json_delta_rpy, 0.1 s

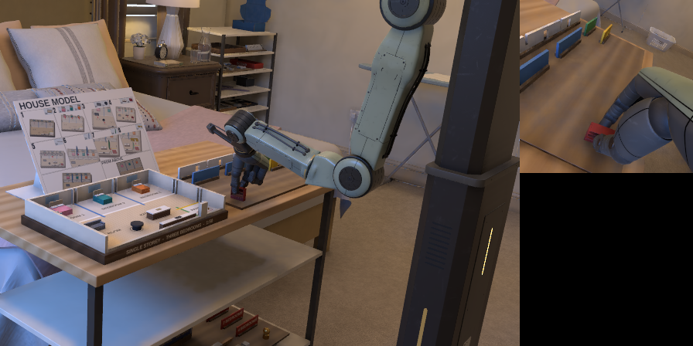R 563 -76 46, 26 1 -97, 3 -100 0, 0, tips 20 42 148, 21 70 150, 8 53 85, -13 49 75. Base. Camera -541 1330 658, 57 -77 -30, -78 -61 10

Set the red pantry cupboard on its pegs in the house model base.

{"arm": {"middle": {"middle_x": 0.0, "middle_y": 0.0, "middle_z": -1.0}, "ring": {"ring_x": 0.0, "ring_y": 0.0, "ring_z": -1.8}}}
